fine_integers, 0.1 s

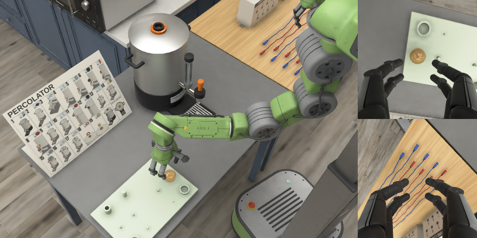R 495 -297 211, 0 0 -100, 57 82 0, 34, tips 19 -25 147, 18 25 146, -18 25 146, -18 -25 146. L 273 555 88, 0 -1 -100, -43 90 -1, 60, tips 18 38 147, 18 -38 147, -18 -38 146, -18 38 147. Base. Camera -290 873 1256, 49 -33 -81, -54 -84 1
49485,-29750,21053,9383,29957,-26,3357,1863,-2475,14654,1842,2482,14649,-1842,2469,14647,-1842,-2511,14649,27253,55500,8803,-6859,30628,-109,5984,1837,3782,14653,1842,-3803,14668,-1842,-3825,14646,-1842,3778,14652,0,0,0

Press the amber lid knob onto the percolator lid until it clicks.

49488,-29771,21043,9384,29957,-34,3387,1863,-2447,14662,1842,2526,14687,-1842,2434,14695,-1842,-2449,14655,27119,55589,7624,-6862,30665,-22,5995,1837,3719,14678,1842,-3792,14708,-1842,-3882,14667,-1842,3841,14674,1,1,1
